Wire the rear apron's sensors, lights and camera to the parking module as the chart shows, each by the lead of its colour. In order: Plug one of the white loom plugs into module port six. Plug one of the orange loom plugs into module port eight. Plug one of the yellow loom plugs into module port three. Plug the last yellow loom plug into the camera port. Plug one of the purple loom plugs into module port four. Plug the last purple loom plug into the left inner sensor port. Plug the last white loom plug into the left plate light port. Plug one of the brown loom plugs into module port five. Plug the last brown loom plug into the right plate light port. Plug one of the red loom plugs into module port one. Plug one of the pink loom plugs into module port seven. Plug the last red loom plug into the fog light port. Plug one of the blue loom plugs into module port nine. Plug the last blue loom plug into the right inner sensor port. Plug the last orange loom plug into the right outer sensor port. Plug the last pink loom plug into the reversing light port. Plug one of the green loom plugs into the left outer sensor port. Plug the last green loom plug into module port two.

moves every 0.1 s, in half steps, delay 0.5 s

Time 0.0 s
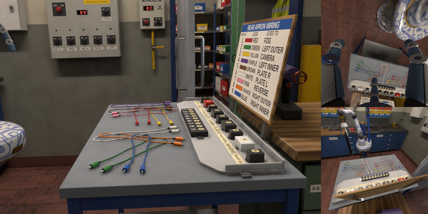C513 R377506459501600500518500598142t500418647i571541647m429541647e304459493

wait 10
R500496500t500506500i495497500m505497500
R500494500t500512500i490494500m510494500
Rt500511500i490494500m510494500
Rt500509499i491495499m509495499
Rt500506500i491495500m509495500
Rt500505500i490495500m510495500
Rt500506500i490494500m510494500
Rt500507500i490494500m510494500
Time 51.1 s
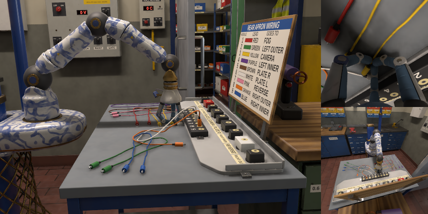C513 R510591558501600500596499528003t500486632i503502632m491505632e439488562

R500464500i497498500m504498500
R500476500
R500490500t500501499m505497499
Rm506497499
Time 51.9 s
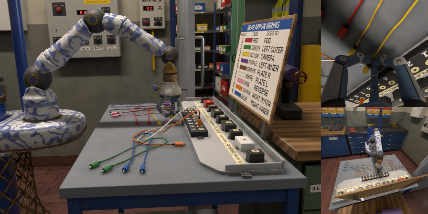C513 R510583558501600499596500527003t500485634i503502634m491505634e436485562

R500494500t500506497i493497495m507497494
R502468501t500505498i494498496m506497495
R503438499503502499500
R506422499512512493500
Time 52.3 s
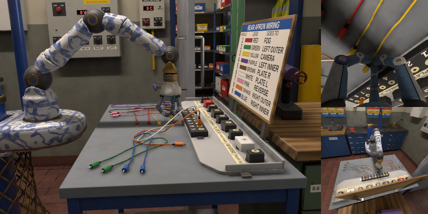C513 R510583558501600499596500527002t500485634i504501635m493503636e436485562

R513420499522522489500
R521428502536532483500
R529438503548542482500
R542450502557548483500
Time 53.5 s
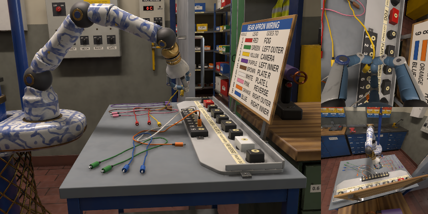C513 R528553558535575556591487461002t500486634i504501635m493504635e430482541

R500544560e510502521
R496534545501500498500t500504497e505500513
R496522531i494498496
R496512517
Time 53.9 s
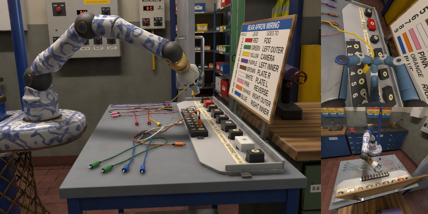C513 R538556562543559568585498448002t500486634i504501635m493504635e436491536

hold
R500500500m506497496
hold
R499502497
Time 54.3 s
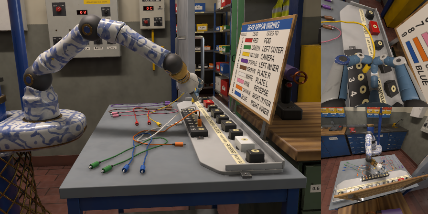C513 R538563572544558569585498448002t500486634i504501635m493504635e438492539

R498512482
R498522467
R501524474
R504524491
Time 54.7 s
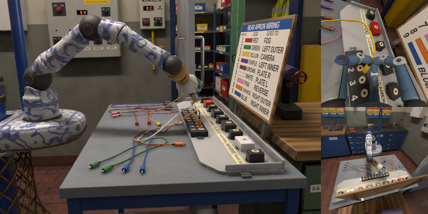C513 R538564573544558569585498448002t500486634i504501634m493504635e438492539

R506524499
R506522499
R501514496495500504500
R496502492488500507500
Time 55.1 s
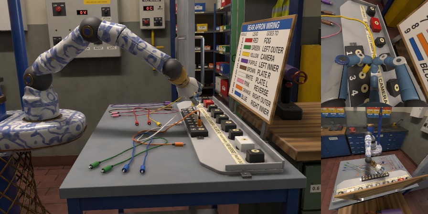C513 R538568568543558569585498448002t500486634i504501634m493504635e439494537

R492496487483500510500
R491496482478502514500
R488496482475500515500t500504498
R488496482475500515500
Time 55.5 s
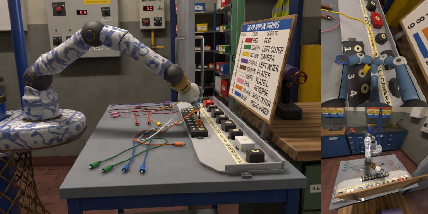C513 R538572567543559568585498448002t500486634i504501634m493504635e441497537

R489498480478500514500
R491500484482500512500i494497496m506497495
R494500491488500507500m507497495
R498500499495500504500t500504497i493497495
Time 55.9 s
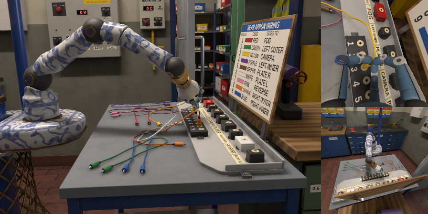C513 R536571564537572558585498448002t500486633i504501634m493503635e440493542

hold
hold
hold
hold
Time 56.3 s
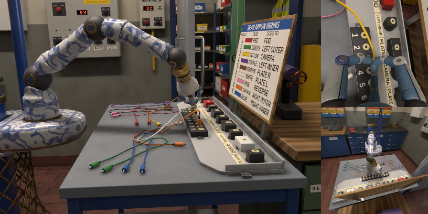C513 R534571561531582549585498448001t500486633i504501634m493503635e440492547

hold
hold
hold
R500508500t500507496i490495492m510495492
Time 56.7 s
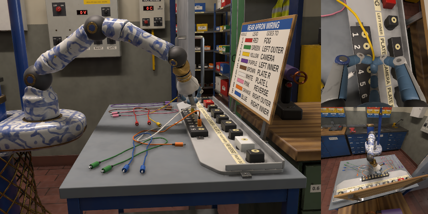C513 R534571561531582548585499448001t500486633i504501634m493503635e440492547

R500516500t500510494i486493488m515493488
R501520498t500511493i484491486m517492486
R503522499
R505526503
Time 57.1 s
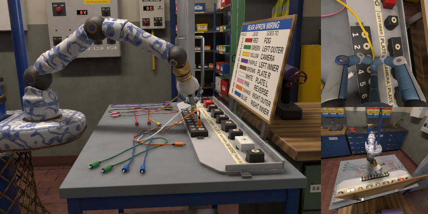C513 R534571561531582548585499448001t500486633i504501634m493503635e440492547

R505526506
R502528508
R498526506
R494524501
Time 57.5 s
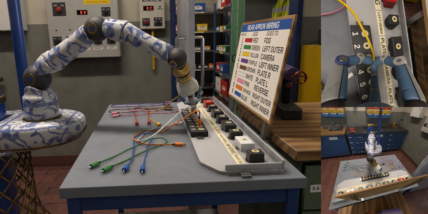C513 R534573560531582548585499448001t500487632i504501634m493503634e441493547

R498524496
R500522493
R504522491
R506522495
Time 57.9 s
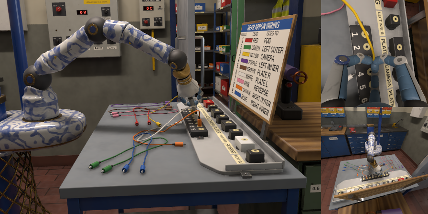C513 R534574562531582549585499448001t500486632i506501633m496504633e441493547

R506522499
Rm513491487
R503522499i481493487
hold
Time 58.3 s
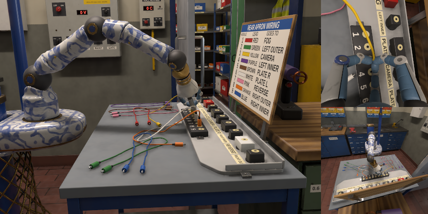C513 R534574562531582549585499448001t500486632i506500633m496504633e441493547

hold
hold
hold
hold
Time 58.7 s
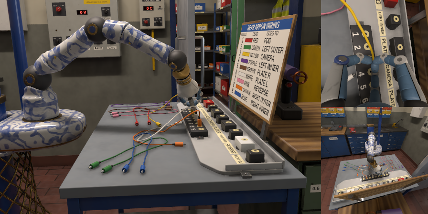C513 R534574561531582549585499448001t500486632i506500633m496504633e441493547

R503514495
R504508491
R507510490
R508514491t500512493
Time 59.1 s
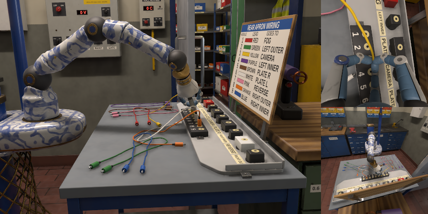C513 R534574561531582549585499448001t500486632i506500633m496504633e441493547

R508518496
R509520501
R505522503
R501522503
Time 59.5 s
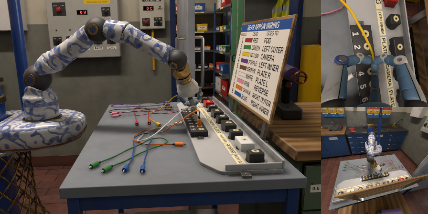C513 R534574561530582549585499448001t500486633i506500633m496503633e441494547

R498522499
R497522493
R501522491
R507522490
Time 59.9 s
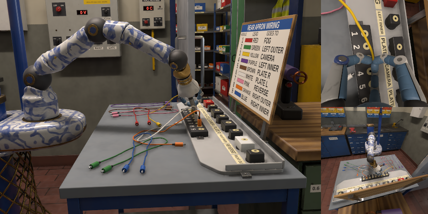C513 R535574561531582549585499448001t500486632i506500633m496503633e442494547

R506522495
R506522499
hold
hold
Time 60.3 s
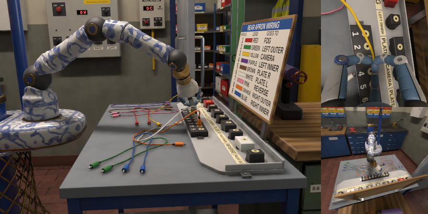C513 R534574561531582549585499448001t500486632i507500633m496503633e441493547

hold
hold
R504510498t500510495i484494490m511493490
R504500498t500509496i485495492m509494492
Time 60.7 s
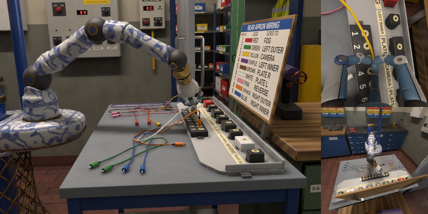C513 R534574561531582549585499448001t500485632i506500633m496503633e442494547

R504496498t500508496i487496493m507495493
R502496497t500507496i488496493m507495493
Rt500504497i494500495m503498495
Rt500499499i504506498m494504498
Rt500495500i511509499m489507499
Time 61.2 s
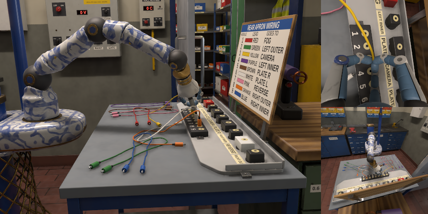C513 R535574561530582549585499448001t500485633i506500633m496503633e441494547

Rt500494500i511509499m489507500
Ri508506501
hold
hold
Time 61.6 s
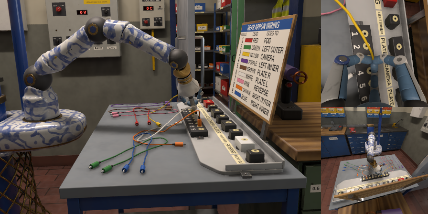C513 R535573561530582548585499448002t500486633i506500633m494503633e441493547

Rt500501500
Rt500501500
R497496498
R484480484
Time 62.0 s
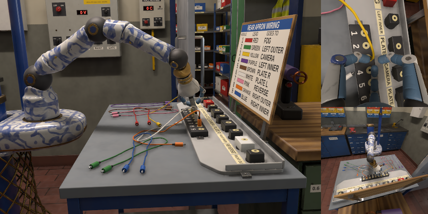C513 R535573561531582548585499448023t500480633i517510632m483510632e441493547

R466464467
R443460449
R425464437
R421474439
R431484448
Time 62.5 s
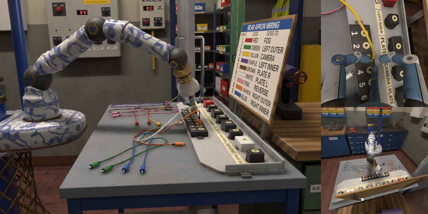C513 R534571559531582548585499448024t500480633i517510633m483510632e440491546

R458492469
hold
hold
hold
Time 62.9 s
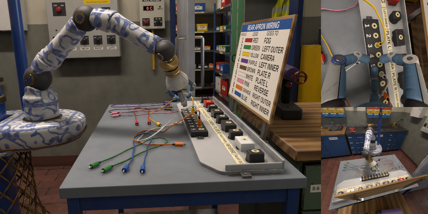C513 R519564547531582548585498448024t500480633i517510633m483510632e429480542

R477512501
R457524507498502503500
R458522508492510512500
R473518508486520524500
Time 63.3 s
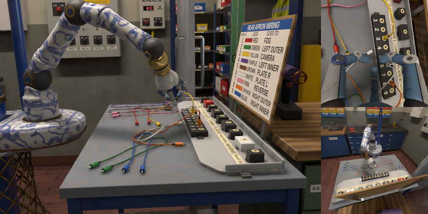C513 R514563543531582548585499448024t500480633i517510633m483510632e426478540

R479516510476530535500
R479516510467538541500
R480514511463544540500
R483514510464544536500
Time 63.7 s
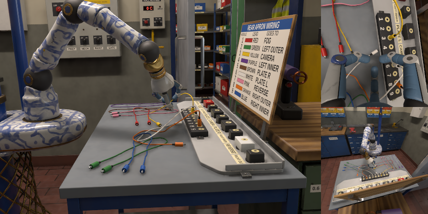C513 R507567544529584545583501445024t500480633i517510633m483510632e423475542

R483514508468536526500
R481518506474528521500
R481524506485516511500
R481528506492506504500
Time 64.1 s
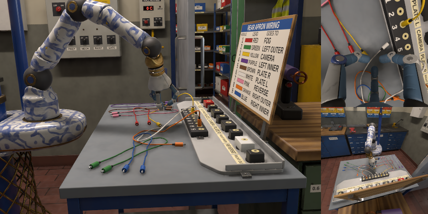C513 R502570545513597520564507424024t500480633i517510633m483510632e425474556

R486520503
hold
R500500500
hold
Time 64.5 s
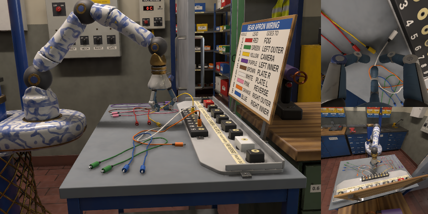C513 R498575547501600501546501411024t500480633i517510633m483510632e427476565

R501500503500496500500
R500508507500480500500
R499514512502462501500
R499516512503442499500
R499514512501426498500
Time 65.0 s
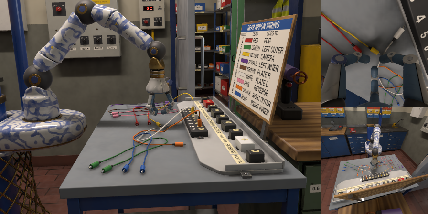C513 R496577547500600500545500411024t500480633i517510633m483510632e427476566

R499514509500418500500
R499514509500412500500
R499514509501410498500
R497512508503412499500
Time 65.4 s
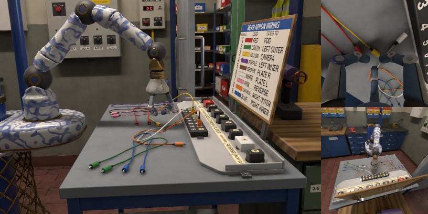C513 R496579549500600500562501422024t500480633i517510633m483510632e428476565

R499514509503416499500
R500516507500424500500
R500518507500438500500
R500520507500454500500
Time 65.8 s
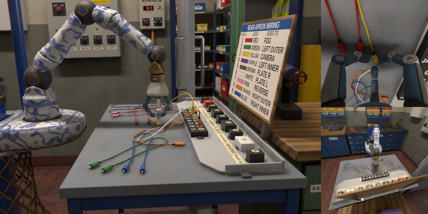C513 R496582551500600500597500474024t500480633i517510633m483510632e428476561

R498526506501474498500
R498528506
R499518502500500500500
hold
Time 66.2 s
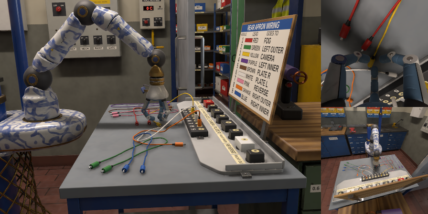C513 R496586552500600500594500533024t500480633i517510633m483510632e429477558

R500506500m500500501
Rt500499501
Ri500500501
hold
